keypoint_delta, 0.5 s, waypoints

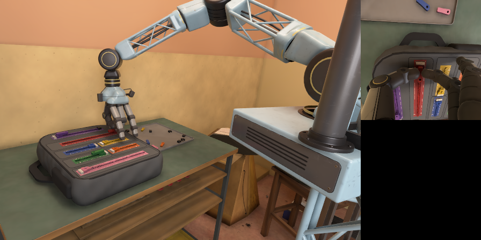R -234 361 931, 9 99 -8, 71 -13 -70, 3, tips 0 -15 159, 30 95 177, 0 12 161, -30 95 176. Base. Camera 1184, 3 30 95, 100 -9 0

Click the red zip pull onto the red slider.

R500498501496501502502499495t500499500i500500500m500501500r500500500 B500500500
